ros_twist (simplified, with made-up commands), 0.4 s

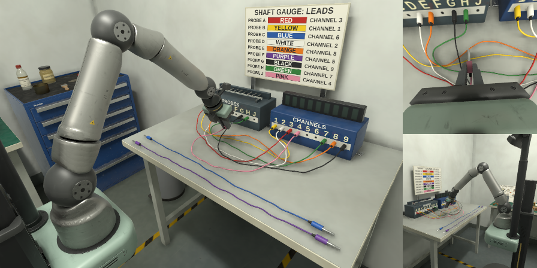R 648 12 86, 50 2 -87, 5 -100 0, 12. Base. Camera -68 -597 557, 60 64 -47, 70 -71 -7

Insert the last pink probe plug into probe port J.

twist: {linear: {x: 0.049, y: -0.057, z: -0.007}, angular: {x: 0.00, y: 0.00, z: -0.09}}
gripper: {position: 0.000}
cmd_vel: {linear: {x: 0.000, y: 0.000}, angular: {z: 0.000}}
